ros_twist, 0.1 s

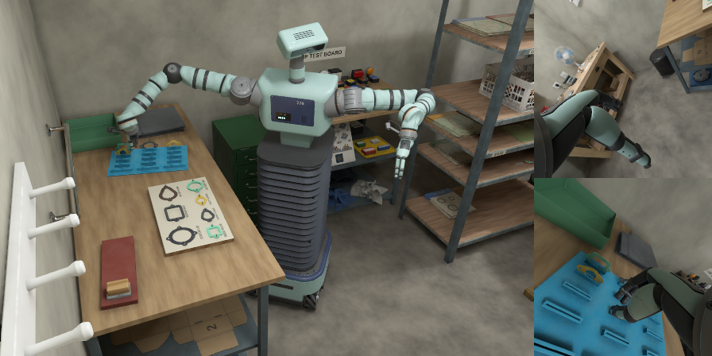R 251 -705 94, 3 -6 -100, -97 -26 -1, 12, tips 13 27 105, 18 52 105, 4 52 105. L 322 458 224, 0 0 -100, -100 0 0, 81, tips 13 10 103, 18 -89 104, 3 -89 105. Base. Camera 1857 388 1126, -81 -23 -54, -28 96 1

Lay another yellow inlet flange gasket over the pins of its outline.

right_twist: {linear: {x: -0.077, y: -0.194, z: -0.017}, angular: {x: 0.10, y: 0.40, z: 0.53}}
right_gripper: {position: 0.012}
right_thumb: {thumb_x: 0.000, thumb_y: 0.000, thumb_z: 0.000}
right_index: {index_x: 0.000, index_y: 0.000, index_z: 0.000}
right_middle: {middle_x: 0.000, middle_y: 0.000, middle_z: 0.000}
left_twist: {linear: {x: 0.000, y: 0.000, z: 0.000}, angular: {x: 0.00, y: 0.00, z: 0.00}}
left_gripper: {position: 0.081}
left_thumb: {thumb_x: 0.000, thumb_y: 0.000, thumb_z: 0.000}
left_index: {index_x: 0.000, index_y: 0.000, index_z: 0.000}
left_middle: {middle_x: 0.000, middle_y: 0.000, middle_z: 0.000}
cmd_vel: {linear: {x: 0.000, y: 0.000}, angular: {z: 0.00}}
